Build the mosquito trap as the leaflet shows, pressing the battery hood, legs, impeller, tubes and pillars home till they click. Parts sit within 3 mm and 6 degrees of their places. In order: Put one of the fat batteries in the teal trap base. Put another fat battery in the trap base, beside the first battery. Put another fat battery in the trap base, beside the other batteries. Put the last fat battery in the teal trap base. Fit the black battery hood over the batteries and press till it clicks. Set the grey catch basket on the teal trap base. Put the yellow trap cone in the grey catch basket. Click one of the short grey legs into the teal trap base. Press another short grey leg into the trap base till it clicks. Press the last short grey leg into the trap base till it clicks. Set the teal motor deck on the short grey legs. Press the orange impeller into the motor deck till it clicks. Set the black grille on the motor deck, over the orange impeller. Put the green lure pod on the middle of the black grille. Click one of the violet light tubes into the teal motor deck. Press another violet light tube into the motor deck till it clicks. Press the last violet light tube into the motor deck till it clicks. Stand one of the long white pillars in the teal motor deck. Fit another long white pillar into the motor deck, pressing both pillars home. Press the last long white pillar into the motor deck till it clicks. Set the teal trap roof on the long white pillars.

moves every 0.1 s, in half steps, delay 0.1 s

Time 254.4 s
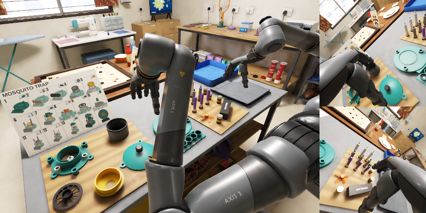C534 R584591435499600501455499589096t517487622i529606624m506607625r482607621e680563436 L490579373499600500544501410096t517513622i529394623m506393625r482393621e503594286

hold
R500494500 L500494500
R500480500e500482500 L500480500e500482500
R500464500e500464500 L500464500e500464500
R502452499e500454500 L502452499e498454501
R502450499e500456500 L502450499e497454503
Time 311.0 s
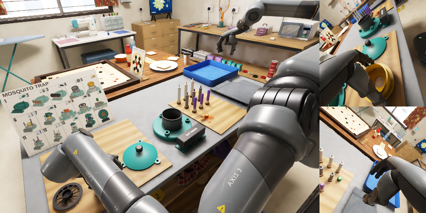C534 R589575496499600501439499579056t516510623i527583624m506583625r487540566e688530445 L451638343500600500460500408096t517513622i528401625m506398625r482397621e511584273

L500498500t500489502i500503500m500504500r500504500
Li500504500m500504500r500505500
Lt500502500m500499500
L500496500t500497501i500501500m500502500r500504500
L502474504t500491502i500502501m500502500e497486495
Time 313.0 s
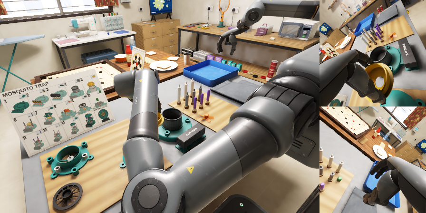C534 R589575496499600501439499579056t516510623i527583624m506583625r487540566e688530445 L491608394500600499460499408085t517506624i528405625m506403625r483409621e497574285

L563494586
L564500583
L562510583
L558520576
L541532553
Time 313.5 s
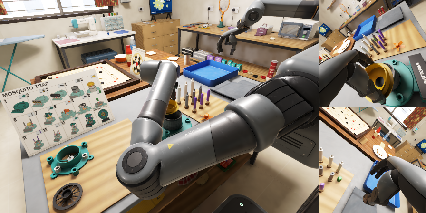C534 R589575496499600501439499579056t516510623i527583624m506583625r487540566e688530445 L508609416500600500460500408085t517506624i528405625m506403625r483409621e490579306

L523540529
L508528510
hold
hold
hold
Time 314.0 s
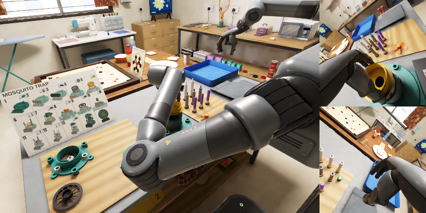C534 R589575496499600501439499579056t516510623i527583624m506583625r487540566e688530445 L512615421501600500460500408085t517506624i528405625m506403625r483409621e490584313

L501504502500500504500
L503510501501500506500
L502518499503500505500
L502528499
L500532500
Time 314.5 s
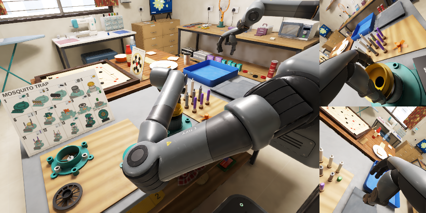C534 R589575496499600501439499579056t516510623i527583624m506583625r487540566e688530445 L512618422497600502460500408085t517506624i528405625m506403625r483409621e491585313

L500530500
L499518498
hold
hold
hold
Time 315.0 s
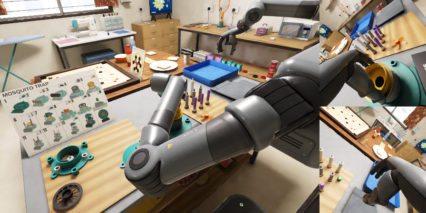C534 R589575496499600501439499579056t516510623i527583624m506583625r487540566e688530445 L512622422497600502460500408085t517506624i528405625m506403625r483409621e492587312

R479498491500508500500t500504500i500497500m500497499 L500500500t500496501
R458498478500518500500t500506500i500495500m500495499 L500498500t500499500i500501500m500501500
R434510463499522498500m500495500e448496538 Lt500501500i500499500m500499500r500499500
R418526454499522498500t500504500i500495500m500496500e429498546 Lt500501500i500498500m500498500r500498500
R411536451500520500500t500504500i500495500m500496500e419504547 L500498500t500501500i500498500m500498500r500497500
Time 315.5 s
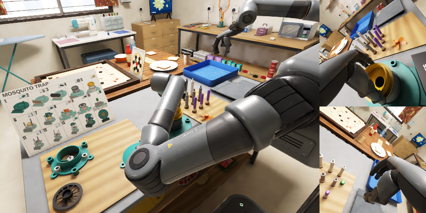C534 R579577490500600500450500586046t516515623i526578624m506578624r487540566e681530450 L512622422497600502460500408087t517507624i528405625m506403625r483408621e492587312

R414542452500520500500t501500500i500500501m500500501e410508543 L500492500t500502500i500497500m500497500r500497500
R417544452500520500500t501504500i500499500m500498500r500500499 L498474501500498500500t500505499i501494500m500493500r499493500
R418546454500520500500t500501500i500499500r500500501 L491458496500494500500t500510496i501488497m500488498r499486498
R418552454500520500500t500502500i500497499r500500501 L464454485499484498500t500515493i502485493m500485494r498480495
R420554455501518502500t500505499i500496499m500497499r500500499 L437460473499476498500t500512494i501488493m500488494r498484494
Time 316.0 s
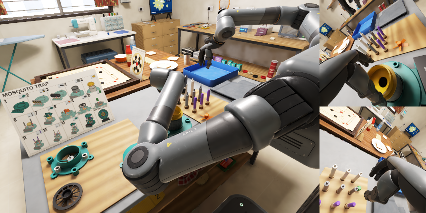C534 R555589478500600500467500594040t517519623i526575625m506575624r487540567e656532461 L510616421497600501463500407096t517514621i529394624m506392624r482396620e491585312

R424560457501518502500t500501500i500499500m500499500r500500499 L416472464500474500500t500506496i501488493
R429566459500518500500t500504500i500498500m500498500r500500499 L406482458500474500500i500496497
R437572464500518500500t500498501i500502501m500501501r500500501 L403488457499476498500i500499499
R450576471503516501500 L404494459499476498500t500501500
R470570482501512502500 L403498457500476500500
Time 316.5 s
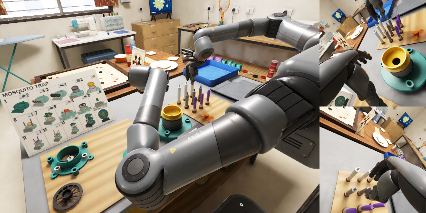C534 R536607467500600500484500599036t517521623i526573625m506573624r487540566e628540462 L487610411498600501486500401096t517522617i530384618m506383619r481384615e491577300

R489556492500508500500 L404500459500478500500
R499530498 L407500460500478500500
L406504458498478501500
R500500500 L405506456498478501500
R499500498 L403508457500478500500
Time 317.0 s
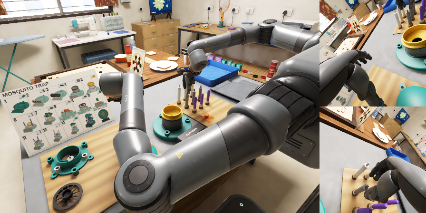C534 R533616465500600500489500599038t517520624i526574625m506574625r487540567e621546461 L458611399499600500510500400096t517523617i530384618m506383619r481384615e493573292

L403510457500478500500
L406512458500478500500
L407514460500480500500
L407516460500480500500
L407520460498478501500
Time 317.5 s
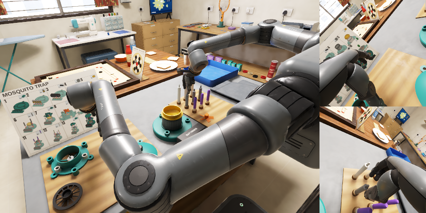C534 R533616465500600500489500599038t517520624i526574625m506574625r487540567e620546461 L434614389500600500527500404096t517523617i530384618m506383619r481384615e493573293

L406522458499476503500
L409526459501476502500
L412532460500476500500
L416540464500476500500
L425548468499476503500
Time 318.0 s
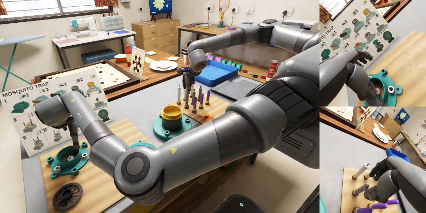C534 R533616465500600500488500599038t517520624i526574625m506574625r487540567e620546461 L407622377501600501550500413096t517523617i530384618m506383619r481383615e490576303

L452552479499480503500
L479548491501486502500
L495528498
L499508498498498501500
hold
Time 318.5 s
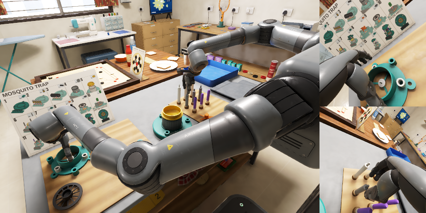C534 R533616465500600500489500599038t517520624i526574625m506574625r487540567e620546461 L400632374500600501559501419096t517523617i530384618m506383619r481383615e490580308

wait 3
L501498502
hold
hold
L501500502
hold
hold
R502522499t500506500i499494500m500495500
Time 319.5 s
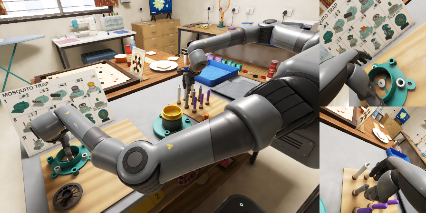C534 R533616465500600500488500599038t517520624i526574625m506574625r487540567e620546461 L400631374500600500559500419096t517523617i530384618m506383619r481383615e490580308

R502544499501498502500
R502550499i499494500m500494500
R501540502t500505500i499493500m500494500
R500528500t500504500i499493500m500494500
R502516499t500504500i499493500m500494500
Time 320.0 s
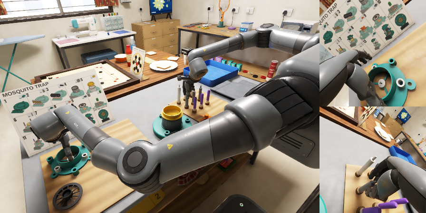C534 R533627465499600500488500599023t517527624i525565625m506566625r487540567e619550461 L400631374500600500559500419096t517523617i530384618m506383619r481383615e490580308

Rt500505500i499493500m500494500
R500500500t500505500i499493500m500494500
Rt500505500i499493500m500494500
R500500500t500500499i500498499m500494500
Rt500506498i500495498m500498499
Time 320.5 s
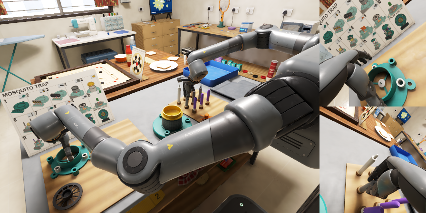C534 R533628465499600501488499599011t517530624i524558626m506558625r487540567e619551461 L400631374500600500559500419096t517523617i530384618m506383619r481383615e490580308

R500498500t501513496i499493497m500497497r500500498
R500482500t501516496i499492498m500497497r500500497
R499462498m500496498
R492446493500504500500t502513497i499492497m500495498r500500497
R481438486500510500500r500500497
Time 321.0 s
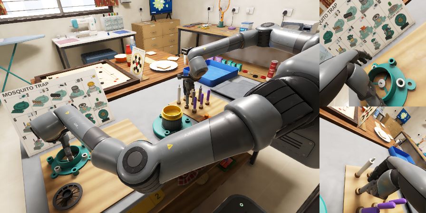C534 R533623465499600501488499599009t516532624i524557626m506558625r487540564e620549461 L400631374500600500559500419096t517523617i530384618m506383619r481383615e490580308

R458436469500514500500r500500497
R437444452500516500500
R423458444499518498500r500500497
R419470440500520500500t502514496i499491497m500494497
R417484436500520500500t503516495i499490497m500493497r500501497
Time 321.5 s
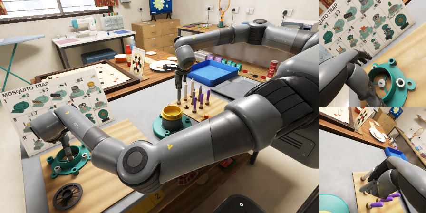C534 R518608454499600500503500600009t516532624i524557625m506558625r487540560e605545454 L400631374500600500559500419096t517523617i530384618m506383619r481383615e490580308

R417498436500518500500t503517494i499489496m500492496
R420518441501518502500
R428532448501518502500r500501499
R456544465501514502500m500493497 L501500502
R481546486501510502500
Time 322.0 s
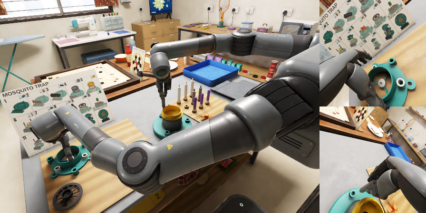C534 R497612438500600499520501598009t517532623i524557625m506558624r487542557e581549431 L400632374500600500559500419096t517523617i530384618m506383619r481383615e490580308

R495530498
R501510502
hold
R500500500
L499500498
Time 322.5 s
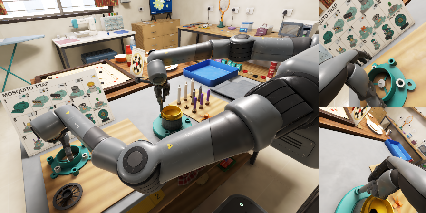C534 R496617437499600500523500597009t517532623i524557625m506558624r487542557e578553425 L400631375500600500559500419096t517523617i530384618m506383619r481383615e490580308

hold
R498506501501500502500
R498514501502500504500
R498518501
R500518500
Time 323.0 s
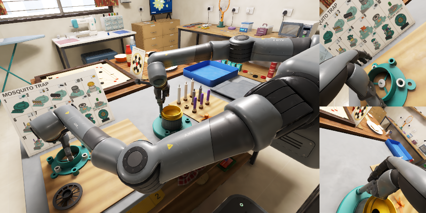C534 R496619437498600501523500597009t517532623i524557625m506558624r487542557e577554425 L400632374500600500559500419096t517523617i530384618m506383619r481383615e489580308

R500518500
R501516502
R501510502
hold
hold
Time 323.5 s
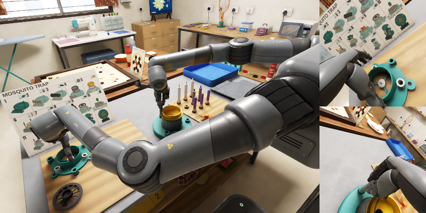C534 R496623437498600501523500597009t517532623i524557625m506558624r487542557e577556424 L400631374500600500559500419096t517523617i530384618m506383619r481383615e489580308

R499504498
R499506498t503520493i499488495m500491496r500501500
R500514500t505530487i499482492m500486493
R502522499t505534485i498481492m500485492
R501530497
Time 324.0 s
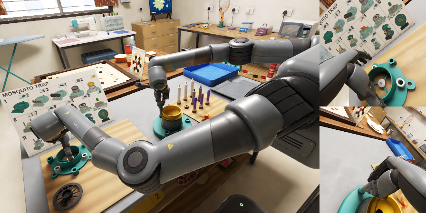C534 R496623437497600501523499597008t517533623i524556625m506557624r486543557e577556424 L400631374500600500559500419096t517523617i530384618m506383619r481383615e489580308

R499538498i498481492m500484492
R497540499
R497540499
hold
hold
R497526499
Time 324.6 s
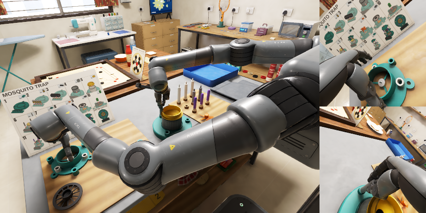C534 R496624437497600502524499597007t517533623i524556625m506557624r486543557e577556423 L401631374500600501559501419096t517523617i530384618m506383619r481383615e490580308

R499512498
R497504499
R499496498
R499496498
Rt504531487i498482492m500485492
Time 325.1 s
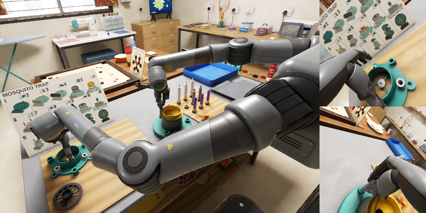C534 R496623437498600501523500597007t517533623i524557625m506558625r486543557e577556424 L400632374500600500559500419096t517523617i530384618m506383619r481383615e489580308

Rt504532486i498481492m500484492
Rt505533485i498480491m500483491
Rt503526490i499485494m500487494
R500498500t501509497i500495498m500495498
R500500500t500499500i500501500m500501500
Rt500499500i500501500
Rt500499500i500502500m500502500
R500500500t500498500i500502500m500502500
R500498500t500495499i501506499m500506499r500499501
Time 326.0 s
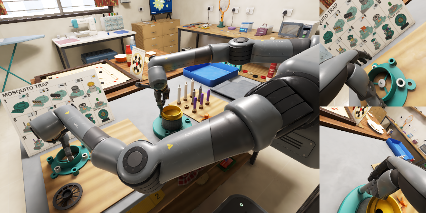C534 R496623437498600501523500597013t516531624i525560626m506561625r486543557e577555424 L400631374500600500559500419096t517523617i530384618m506383619r481383615e489580308

R500496500t500490500i501514499m500512499r500499505
R500490500t500489500i501515499m500515499r500497507
R501468502t500493500i501510499m500509500r500498507
R504446503i500503500m500503500r500499505 L501498502
R508442507502498499500
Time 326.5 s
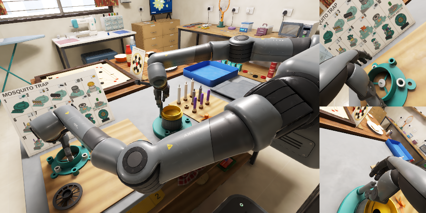C534 R495618437498600501523500597038t516520623i526575624m506575624r487540564e577554425 L400632374500600500559500419096t517523617i530384618m506383619r481383615e489580308

R516452512500494500500r500500502
R539468529499490498500e544480563
R564480549499486498500e564486588
R581492565499484498500
R589498570499484498500
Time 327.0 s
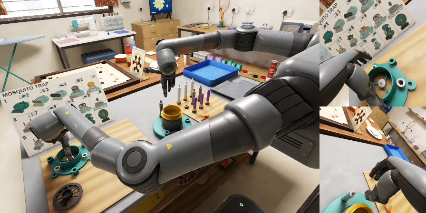C534 R508608447498600501513499599039t516520623i526574625m506575624r487540567e591546444 L400631375500600500559500419096t517523617i530384618m506383619r481383615e489579309

R590500567499484498500
R589504565499484498500
R587508566499484498500 L499500498
R587512566499486498500 L499500498
R583516564499486498500
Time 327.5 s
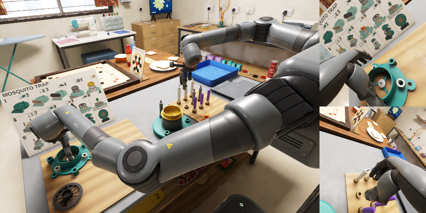C534 R530609464498600501499499600039t516520623i526574625m506575624r487540567e613543458 L400631374500600500559500419096t517523617i530384618m506383619r481383615e489579309

R575524557499484498500
R552530540499488498500
R528534521499492498500
R508522507
hold
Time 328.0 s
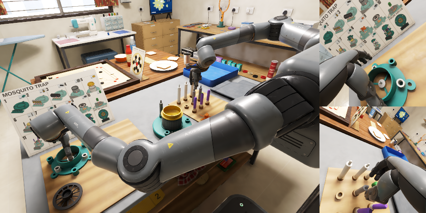C534 R544616475499600500488500599039t516520623i526574625m506575624r487540567e632543464 L400631375500600500559500419096t517523617i530384618m506383619r481383615e489579309

R500500500
hold
hold
hold
R500522500t501504501i500495500m500496501
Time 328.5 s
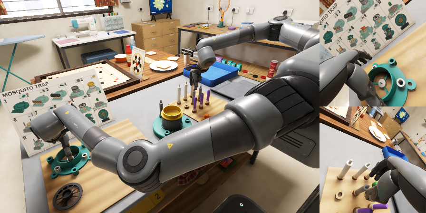C534 R544617475499600500488500599039t516520623i526574625m506575624r487540567e633544464 L400631374500600500559500419096t517523617i530384618m506383619r481383615e489579309

R502542499
R503550501t500504500i500495500m500495500
R501542502t500505500i500495500m500494500
R500528500t500505500i500495500m500494500
R500516500i500495500m500495500
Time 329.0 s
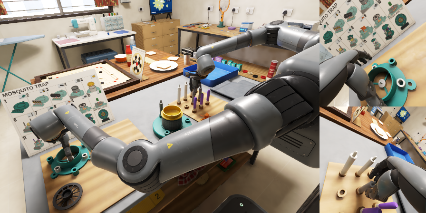C534 R544627475499600500488500599026t517525624i525567625m506568625r487540567e631548464 L400631374500600500559500419096t517523617i530384618m506383619r481383615e489579309

Rt500504500i499495500m500494500
Rt500505500i499495500m500494500
Rt500505500i499494500m500494500
Rt500505500i499494500m500494500
Rt500500499i499494500m500499500
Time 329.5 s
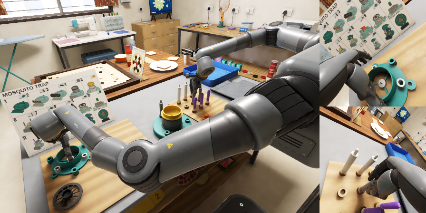C534 R544628475499600500488500599012t517531624i525560625m506559625r487540567e631549464 L400631374500600500559500419096t517523617i530384618m506383619r481383615e489579309

R502498499t500507498i500497499m500497498r500500499
R502482499t501513496i500496498m500495497r500500497
R499462498500498500500t502516495i500496497m500494497
R494444489500488500500t502512497m500496498r500500497
R486432475500478500500m500495498r500500497
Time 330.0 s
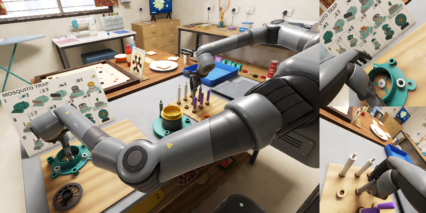C534 R544621474499600500485500599009t517533623i525559624m506559625r487540564e632545464 L400631374500600500559500419096t517523617i530384618m506383619r481383615e489579309

R472430454500470500500t501511497r500500497
R462434434500466500500i500494498r500500497
R454442420500462500500m500494497r500500497
R451450415500462500500t501512496
R449458412500464500500r500501498
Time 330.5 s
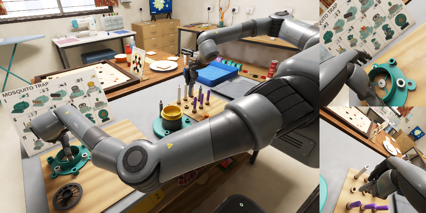C534 R535605459499600501457499590009t517533623i525559624m506559625r487540559e631539463 L400631374500600500559500419096t517523617i530384618m506383619r481383615e489579309

R450466409500464500500i499493498r500501498
R449470407498462501500
R449474407498462501500t501513496m500493497r500501499
R447478408498462501500
R446484406498462501500r500502499
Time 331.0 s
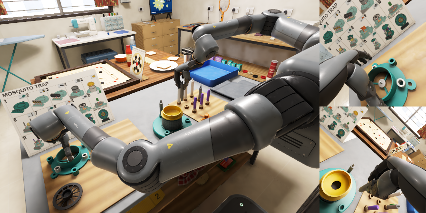C534 R521597434499600500429499570009t517533623i525559625m506559624r487541557e619536459 L400631374500600500559500419096t517523617i530384618m506383619r481383615e489579309

R447490408499462503500t501514496
R449494412501462502500i499492498
R454502416500462500500
R457512423498464501500i499492497
R466526439499466503500
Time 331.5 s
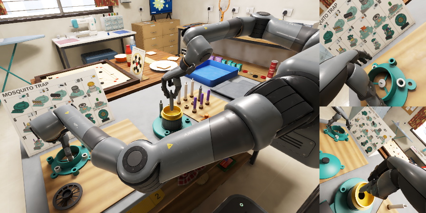C534 R507595409499600500408500540009t517533623i524558625m506559624r486543556e604537452 L400631374500600500559500419096t517523617i530384618m506383619r481383615e489579309

R477540458499468503500
R488564479498480501500
R497582495
R501578502
R501560502
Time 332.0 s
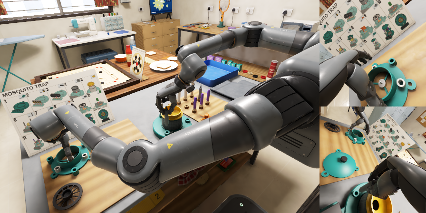C534 R503611402499600499403499523009t517533623i524558624m506559624r486543556e598546449 L400631374500600500559500419096t517523617i530384618m506383619r481383615e489579309

R502534499
hold
hold
hold
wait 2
R502504499503500501500
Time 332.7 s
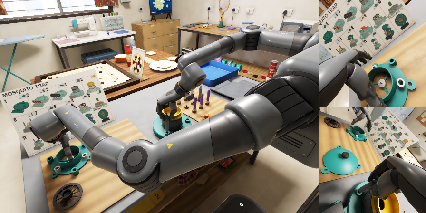C534 R503617402499600499403499523009t517533623i524558624m506559624r486543556e597549449 L400631374500600500559500419096t517523617i530384618m506383619r481383615e489579309

R502510499505500502500
R502516499
R502518499
R502522499e501520502
R500520500e501518502
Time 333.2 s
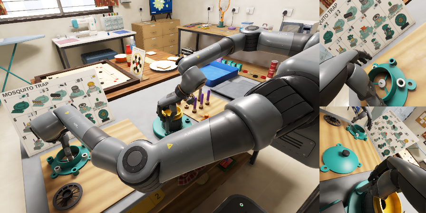C534 R503620402498600501403498523009t517533623i524558624m506559624r486543556e597550449 L400631374500600500559500419096t517523617i530384618m506383619r481383615e489579309

R500510500
hold
hold
R501504502
R501506502t503518494i499491497m500491496
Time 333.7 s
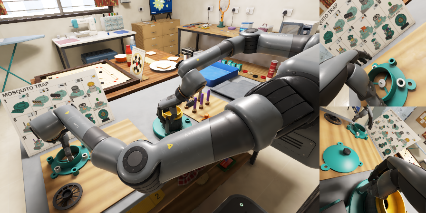C534 R503622402498600501403498523009t517533623i524558624m506558624r486543556e597552449 L400631374500600500559500419096t517523617i530384618m506383619r481383615e489579309

R501514502t504529488i499486494m500486493r500499501
R500522500t505532485i499484493m500484492
R503530501t505532485i499483493
R503534501r500501500
R501536502501500497500t504532485
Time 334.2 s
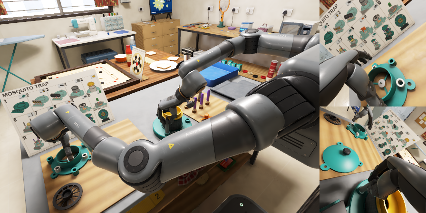C534 R503623402496600501403496523007t517534623i524557624m506558624r487542557e596553448 L401631374500600500559500419096t517523617i530384618m506383619r481383615e489579309

R501538502
hold
hold
R501524502
R501510502
R501502502
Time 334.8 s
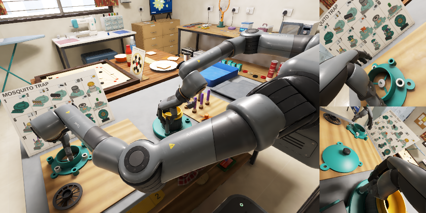C534 R503623402496600502403496523007t517534623i524557624m506558624r486543557e596553448 L401631374500600500559500419096t517523617i530384618m506383619r481383615e489580309

R501496502
hold
R500496500
R501496502 L501498502
L501500502
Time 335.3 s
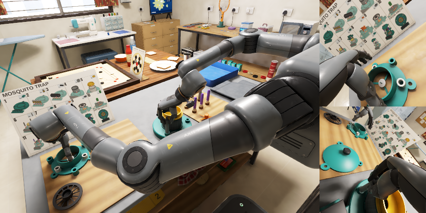C534 R503623402498600502403498523007t517534623i524557624m506558624r486543557e596552448 L400631374500600500559500419096t517523617i530384618m506383619r481383615e489579309

Rt503525490i499487495m500487494
R501498502t501509497i500496498m500496498 L503500501
R501500502t500499500i500501500m500501500
Rt500499500i500501500
Rt500499500i500501500m500502500
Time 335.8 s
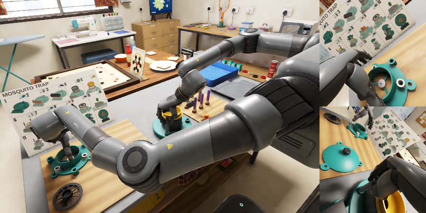C534 R503623402498600502403497523011t517532623i525559625m506560625r486543557e597552449 L400631375500600500559500419096t517523617i530384618m506383619r481383615e489580309

Rt500498500i500502500m500502500
R501498502t500495500i501506500m500506500r500499501
R500496500t500488500i501513500m500512500r500499505
R501490497i501514500m500512500 L501500497
R501470497i501509500m500508500r500499505
R500448500i500503500r500499505
